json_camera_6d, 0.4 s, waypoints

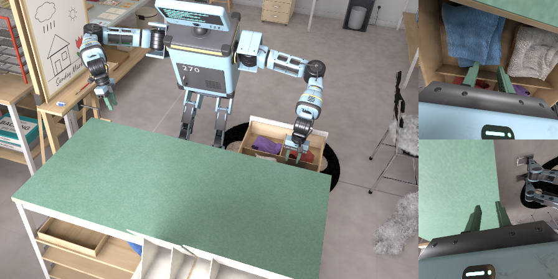R -471 -167 1903, 22 81 55, 30 -59 75, 32. L 406 98 1910, -10 78 62, -94 -27 19, 39. Base. Camera 2019, 4 -78 -63
{"right": {"position": [-0.471, -0.167, 1.903], "rotation": [-0.929, 0.005, 0.371, 0.297, -0.589, 0.751], "gripper": 0.032}, "left": {"position": [0.406, 0.098, 1.910], "rotation": [-0.320, 0.566, -0.760, -0.942, -0.274, 0.193], "gripper": 0.039}, "base": [0.000, 0.000, 0.000]}

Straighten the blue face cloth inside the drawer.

{"right": {"position": [-0.471, -0.167, 1.903], "rotation": [-0.929, 0.005, 0.371, 0.297, -0.589, 0.751], "gripper": 0.032}, "left": {"position": [0.409, 0.126, 1.933], "rotation": [-0.318, 0.578, -0.751, -0.941, -0.289, 0.177], "gripper": 0.039}, "base": [0.000, 0.000, 0.000]}
